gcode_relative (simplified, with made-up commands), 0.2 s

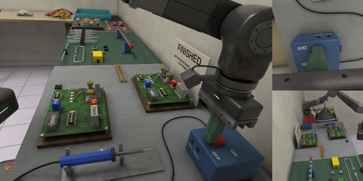R 764 -32 91, 0 0 -100, -34 94 0, 0. Base. Camera 613 -329 361, -7 86 -51, 99 12 7

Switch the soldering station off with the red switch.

G91 G1 X-1.5 Y0.5 Z28.2
